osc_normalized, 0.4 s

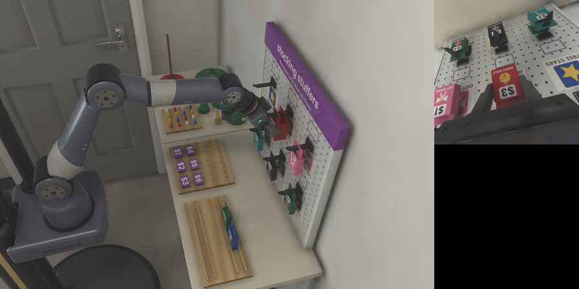R 745 -16 332, 64 -1 -77, 2 100 0, 55. Base. Camera 336 -869 1177, 18 68 -71, 97 -26 0

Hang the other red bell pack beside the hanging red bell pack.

[0.000, 0.000, 0.000, -0.005, 0.001, -0.004, -0.30, 0.000, 0.000, 0.000]
